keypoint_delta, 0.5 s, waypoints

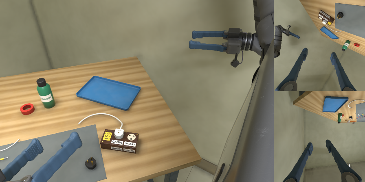R 225 335 729, -92 13 37, -34 20 -92, 50. L -170 346 248, 24 28 93, -92 38 12, 88. Camera 624, 0 63 78, 100 0 0

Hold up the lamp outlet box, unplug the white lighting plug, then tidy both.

R459493523482493475521563504 L533499577478609396445580507
